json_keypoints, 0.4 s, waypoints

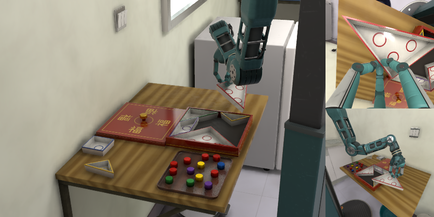R 359 -289 120, 1 0 -100, -12 99 0, 0, tips 0 -6 151, 10 6 153, -5 3 151. Base. Camera -495 1176 820, 57 -70 -43, -79 -61 -4
{"arm": {"points": [357.7, -288.2, 240.4, 360.2, -298.6, 120.4, 357.7, -278.7, 120.3], "thumb": [0.0, -5.6, 151.0], "index": [9.8, 5.7, 153.0], "middle": [-5.4, 3.1, 151.0]}, "base": [0.0, 0.0, 0.000]}

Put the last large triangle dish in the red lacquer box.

{"arm": {"points": [277.2, -138.5, 237.8, 278.8, -166.9, 117.9, 275.9, -110.6, 117.8], "thumb": [0.0, 19.8, 133.1], "index": [-25.7, -14.6, 120.5], "middle": [25.7, -14.9, 122.0]}}
